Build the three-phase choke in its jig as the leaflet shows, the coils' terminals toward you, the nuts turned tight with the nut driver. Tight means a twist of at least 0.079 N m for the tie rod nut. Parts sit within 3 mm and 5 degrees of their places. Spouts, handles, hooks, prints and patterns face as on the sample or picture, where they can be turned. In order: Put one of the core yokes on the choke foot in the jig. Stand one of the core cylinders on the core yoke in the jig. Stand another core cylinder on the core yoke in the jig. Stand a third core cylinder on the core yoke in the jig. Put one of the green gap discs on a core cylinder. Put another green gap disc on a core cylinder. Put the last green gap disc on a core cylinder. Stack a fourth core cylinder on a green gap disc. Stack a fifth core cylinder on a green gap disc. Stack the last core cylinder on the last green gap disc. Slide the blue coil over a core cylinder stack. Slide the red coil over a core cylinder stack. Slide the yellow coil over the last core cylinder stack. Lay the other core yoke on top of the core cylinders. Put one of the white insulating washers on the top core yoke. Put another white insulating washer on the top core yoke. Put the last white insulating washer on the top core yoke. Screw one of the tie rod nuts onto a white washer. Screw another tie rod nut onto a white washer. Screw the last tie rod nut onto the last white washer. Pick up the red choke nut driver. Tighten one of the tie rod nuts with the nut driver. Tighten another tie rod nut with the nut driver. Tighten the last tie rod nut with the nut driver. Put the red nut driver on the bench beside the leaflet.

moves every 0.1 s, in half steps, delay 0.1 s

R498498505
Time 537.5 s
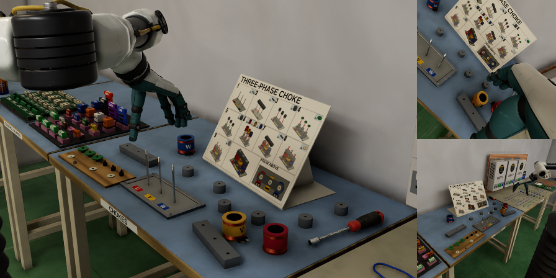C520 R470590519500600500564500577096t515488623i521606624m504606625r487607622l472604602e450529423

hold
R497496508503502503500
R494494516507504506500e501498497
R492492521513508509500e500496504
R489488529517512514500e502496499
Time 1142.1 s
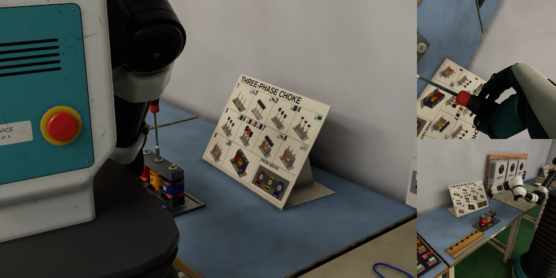C520 R463591585581554522467511594022t515525624i523564625m506561625r490543556l478542551e455596486

R497496493498462496500
R497498493498460496500
R494498492499460498500
R496498491498462496500
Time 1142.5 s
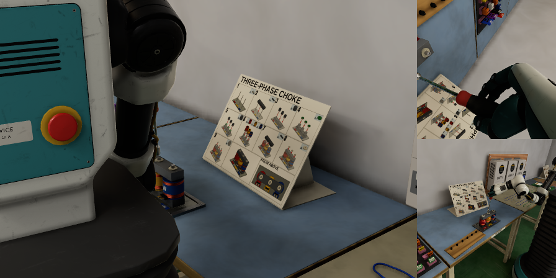C520 R463591585575553541445513583022t515525624i523564625m506561625r490543556l478542551e460599482

R496496491498460496500
R497496493498460496500
R497496493498462496500
R497496493497462497500
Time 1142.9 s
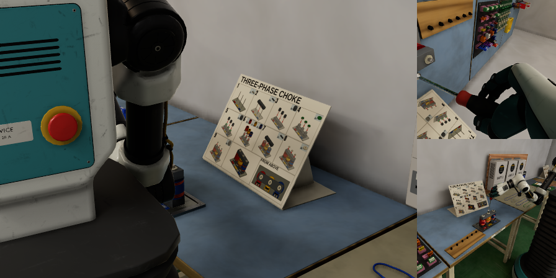C520 R461591584559551562422516561022t515525624i523564625m506561625r490543556l478542551e472602478

R497496493497460497500
R499496494497460497500
R499498494497462497500
R498498495497460497500
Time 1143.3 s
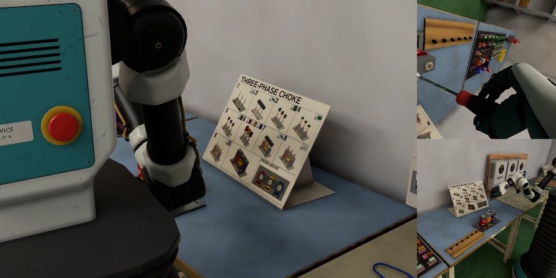C520 R460591584544551574410519540022t515525624i523564625m506561625r490543556l478542551e484602479

R497498493496460495500
R498496495496460495500
R498496495497460497500
R498496496495460498500
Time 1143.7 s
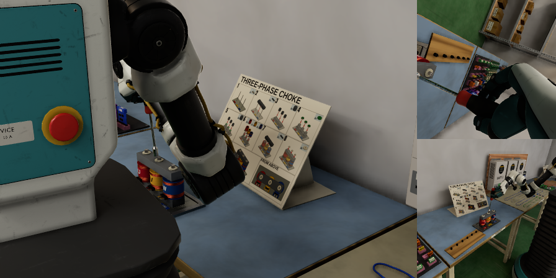C520 R459591583523552582403523513022t515525624i523564625m506560625r490543556l478542551e501596481

R500498496494462496500
R498496496496462495500
R498498496494460496500
R497496497495460498500
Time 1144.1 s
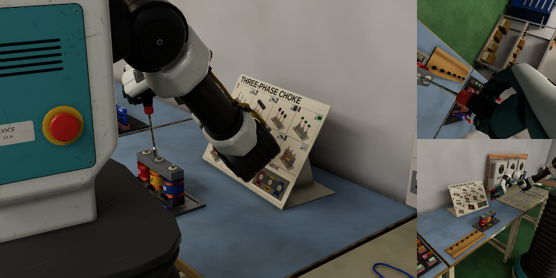C520 R459591583501555584405526485022t515525624i523564625m506560625r490543556l478542551e516587485

R498496496494460496500
R498496496494462496500
R497498499495468498500
R497500497497476497500
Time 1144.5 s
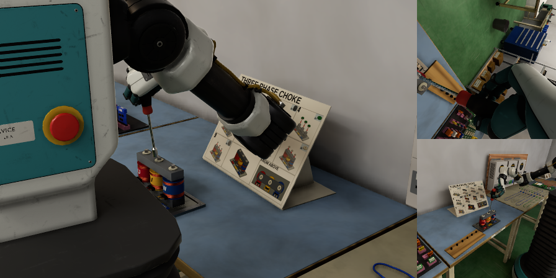C520 R458591582480558579414527458022t515525624i523564625m506560625r490544556l478542551e522578490

hold
R497496497499496498500
hold
hold
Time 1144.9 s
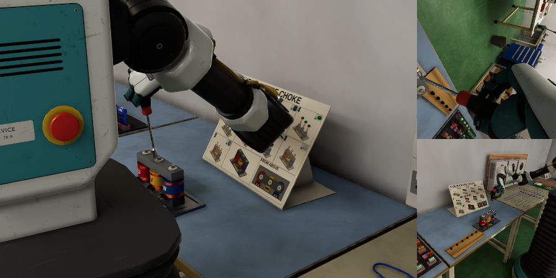C520 R457592582472560575419527448022t515525624i523564625m506560625r490544556l478542551e521577492

R499498498
hold
R499498498501500497500
R497496497503500492500
R495496498503500492500
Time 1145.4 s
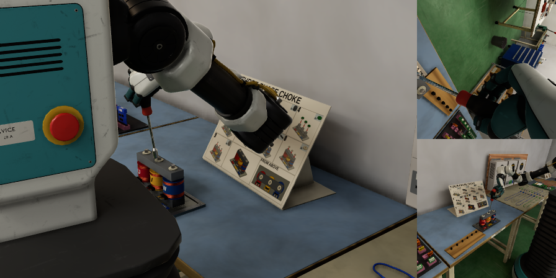C520 R457592582473560575420529448022t515525624i523564625m506560625r490544556l478542551e520577492

R497496499502500495500
hold
hold
hold
R498498496
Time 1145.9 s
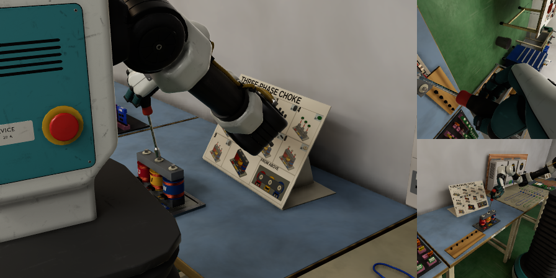C520 R457592583474560576421532448022t515525624i523564625m506560625r490543556l478542551e518578492

R498500495
hold
hold
hold
R503498501
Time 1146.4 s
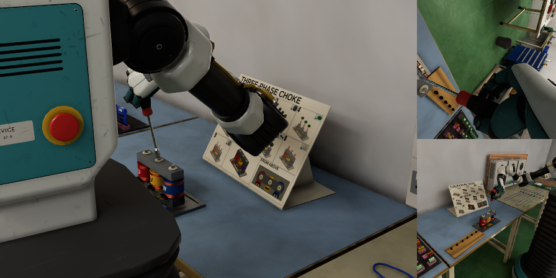C520 R457592582474560576421532448022t515525624i523564625m506560625r490544556l478542551e519578492

R508498503500502500500
R507498501503514501500
R504500500504528500500
R499502498506536499500
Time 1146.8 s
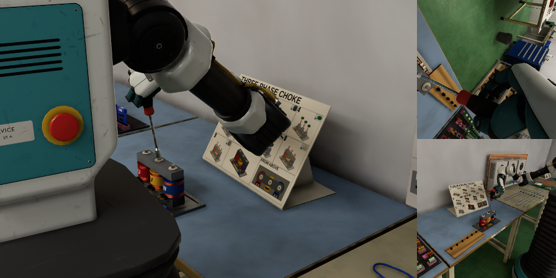C520 R459592583481559579416532457022t515524624i523564625m506560625r490544556l478542551e520579490

R495502498507538501500
R493502499507540501500
R494502501507540501500i498484494
R494500501507540501500
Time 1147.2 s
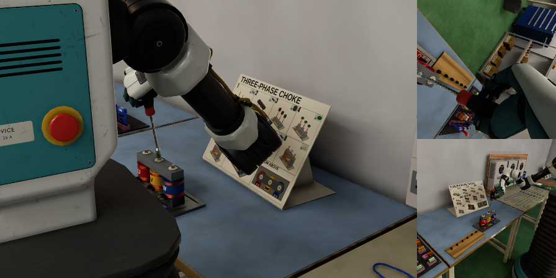C520 R459593583503555584407532483022t516524624i523564625m506560625r490544556l478542551e512588486

R493498499507538501500
R493496499507538501500
R493496499506536499500
R495496498506524499500
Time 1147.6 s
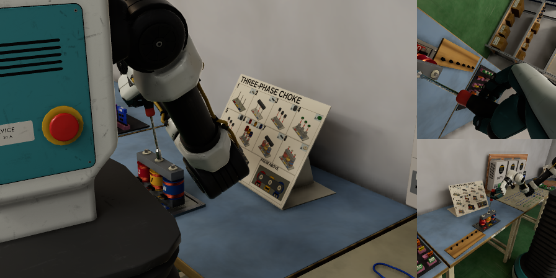C520 R459593584523552582405531506022t516524624i523564625m506560625r490544556l478542551e501596483

hold
hold
hold
R506494499501508506500
